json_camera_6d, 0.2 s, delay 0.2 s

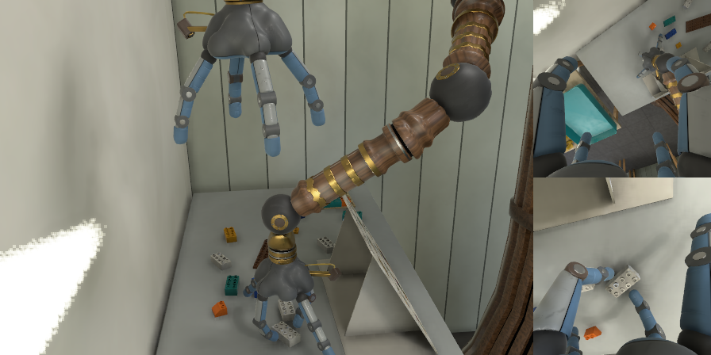R 42 335 1166, 5 93 37, -80 26 -55, 46, tips 0 -33 178, 144 0 159, 0 32 179, -146 0 157. L -23 -82 808, 5 93 37, -29 -34 90, 195, tips 0 110 179, 110 0 179, 0 -110 179, -110 0 179. Camera 769, -5 -93 -37
{"right": {"position": [0.042, 0.335, 1.166], "rotation": [0.603, 0.273, -0.749, -0.796, 0.260, -0.546], "gripper": 0.046, "thumb": [0.000, -0.033, 0.178], "index": [0.144, 0.000, 0.159], "middle": [0.000, 0.032, 0.179], "ring": [-0.146, 0.000, 0.157]}, "left": {"position": [-0.023, -0.082, 0.808], "rotation": [-0.957, 0.147, -0.249, -0.285, -0.340, 0.896], "gripper": 0.195, "thumb": [0.000, 0.110, 0.179], "index": [0.110, 0.000, 0.179], "middle": [0.000, -0.110, 0.179], "ring": [-0.110, 0.000, 0.179]}}

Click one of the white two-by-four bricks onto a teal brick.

{"right": {"position": [0.042, 0.337, 1.166], "rotation": [0.603, 0.273, -0.749, -0.796, 0.259, -0.547], "gripper": 0.038, "thumb": [0.000, -0.029, 0.178], "index": [0.146, 0.000, 0.158], "middle": [0.000, 0.028, 0.179], "ring": [-0.146, 0.000, 0.157]}, "left": {"position": [-0.023, -0.082, 0.807], "rotation": [-0.957, 0.147, -0.249, -0.285, -0.340, 0.896], "gripper": 0.195, "thumb": [0.000, 0.110, 0.179], "index": [0.110, 0.000, 0.179], "middle": [0.000, -0.110, 0.179], "ring": [-0.110, 0.000, 0.179]}}
